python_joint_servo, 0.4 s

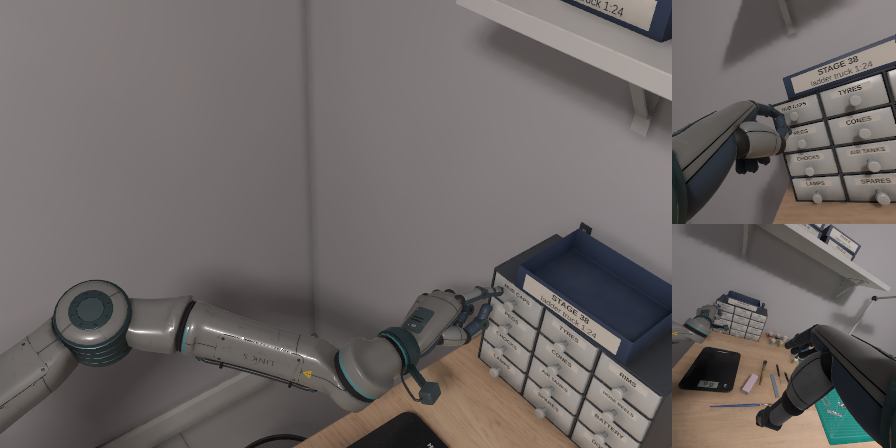R joints 151 49 78 114 75 80 -130, 465 -40 1125, 27 32 -91, 96 2 29, 93, tips 15 -10 122, 21 103 119, 4 105 123, -13 105 119, -28 101 98. L joints 106 39 61 66 -148 -59 139, 823 345 925, 77 15 -62, -44 -59 -68, 0, tips 33 -78 95, 28 -108 117, 5 -29 74, -8 -26 68, -19 -28 64. Torso joints 618. Camera 482 -291 1677, 15 76 -63, 98 -20 0
right.servo_j([2.633, 0.849, 1.366, 1.988, 1.302, 1.400, -2.261])
right.gripper.move(0.093)
right.move_thumb(0.015, -0.010, 0.122)
right.move_index(0.021, 0.103, 0.119)
right.move_middle(0.004, 0.105, 0.123)
right.move_ring(-0.013, 0.105, 0.119)
right.move_little(-0.028, 0.101, 0.098)
left.servo_j([1.848, 0.675, 1.072, 1.156, -2.576, -1.035, 2.434])
left.gripper.move(0.000)
left.move_thumb(0.033, -0.078, 0.095)
left.move_index(0.028, -0.108, 0.117)
left.move_middle(0.005, -0.029, 0.074)
left.move_ring(-0.008, -0.026, 0.068)
left.move_little(-0.019, -0.028, 0.064)
torso.move(0.618)

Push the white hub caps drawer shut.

right.servo_j([2.629, 0.845, 1.364, 1.983, 1.302, 1.397, -2.261])
left.servo_j([1.837, 0.654, 1.068, 1.110, -2.570, -1.003, 2.419])
left.move_index(0.029, -0.112, 0.115)
left.move_middle(0.005, -0.029, 0.075)
left.move_ring(-0.008, -0.026, 0.069)
